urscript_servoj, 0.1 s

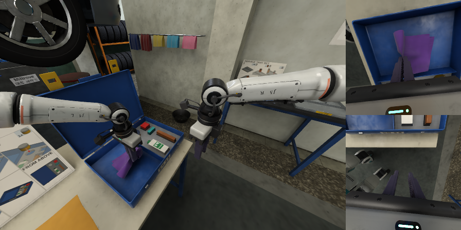R joints 112 39 -112 110 -76 77 26, 420 -157 168, 0 0 -100, 66 -75 0, 32. L joints 105 23 -125 88 -73 62 17, 497 132 73, 0 0 -100, 64 77 0, 4. Torso joints 375. Base. Camera 156 -12 559, 80 -11 -59, -13 -99 0
servoj([1.9536, 0.6720, -1.9468, 1.9265, -1.3318, 1.3517, 0.4475]) # right
rq_move(192) # right
servoj([1.8384, 0.3978, -2.1838, 1.5408, -1.2748, 1.0895, 0.2951]) # left
rq_move(248) # left
set_torso([0.375])
set_base([0.000, 0.000, 0.0000])

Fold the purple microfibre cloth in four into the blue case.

servoj([1.8065, 0.3557, -2.1974, 1.5773, -1.3160, 1.0391, 0.3834]) # left
rq_move(252) # left
set_base([0.000, 0.000, -0.0004])
